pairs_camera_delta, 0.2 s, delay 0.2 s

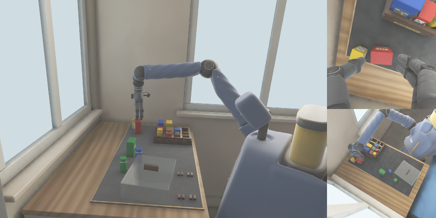R -181 41 1609, -4 95 30, 24 30 -92, 81, tips 0 -52 177, 15 52 178, -15 51 178. Base. Camera 672, 4 -95 -30

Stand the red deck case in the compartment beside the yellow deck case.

position x=-3 y=+26 z=+8 rotation rx=-0.1 ry=+0.8 rz=+0.3 grip=+1 thumb thumb_x=+0 thumb_y=+0 thumb_z=+0 index index_x=+0 index_y=+0 index_z=+0 middle middle_x=+0 middle_y=+0 middle_z=+0 | base forward=+0 left=+0 turn_left=+0.0
